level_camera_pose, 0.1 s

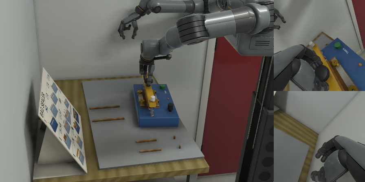R -28 558 1832, 0 100 0, -100 0 -3, 34, tips 16 22 124, 26 72 125, 6 72 125, -13 40 67. L 76 672 1509, -1 100 -2, 8 -2 -100, 45, tips 17 -16 124, 26 -77 125, 6 -77 125, -13 -40 66. Base. Camera 840, 1 44 90, 100 -3 0
R493640708500600500400500497034t500500500i500500500m500500500r500500500 L519668627499600498508498400045t500500500i500500500m500500500r500500500 B500500500

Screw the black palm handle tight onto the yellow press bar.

R493639708500600500400500497034i500501500m500501500 L520668627500600499534499406045i500501500r500500501
